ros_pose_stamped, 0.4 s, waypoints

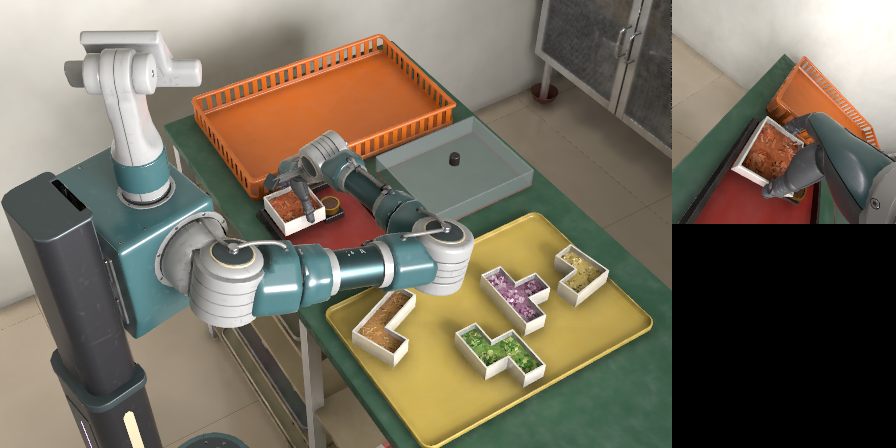R 434 144 59, 4 0 -100, 20 98 0, 85, tips 15 -2 126, 24 98 126, 6 98 126, -10 43 56, -22 42 51. Base. Camera -368 -899 1338, 46 53 -72, 74 -67 -2
pose: {position: {x: 0.4337, y: 0.1438, z: 0.0592}, orientation: {x: 0.102, y: 0.995, z: 0.000, w: 0.019}}
gripper: {position: 0.0853}
thumb: {thumb_x: 0.0152, thumb_y: -0.0021, thumb_z: 0.1256}
index: {index_x: 0.0237, index_y: 0.0984, index_z: 0.1260}
middle: {middle_x: 0.0060, middle_y: 0.0980, middle_z: 0.1257}
ring: {ring_x: -0.0105, ring_y: 0.0429, ring_z: 0.0556}
little: {little_x: -0.0222, little_y: 0.0423, little_z: 0.0508}
base: {forward: 0.0000, left: 0.0000, turn_left: 0.000}

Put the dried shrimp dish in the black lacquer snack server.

pose: {position: {x: 0.4331, y: 0.1445, z: 0.0511}, orientation: {x: 0.102, y: 0.995, z: 0.000, w: 0.020}}
gripper: {position: 0.0704}
thumb: {thumb_x: 0.0162, thumb_y: 0.0340, thumb_z: 0.1257}
index: {index_x: 0.0227, index_y: 0.0786, index_z: 0.1280}
middle: {middle_x: 0.0061, middle_y: 0.0799, middle_z: 0.1249}
ring: {ring_x: -0.0107, ring_y: 0.0431, ring_z: 0.0552}
little: {little_x: -0.0215, little_y: 0.0414, little_z: 0.0515}
base: {forward: 0.0000, left: -0.0001, turn_left: 0.000}
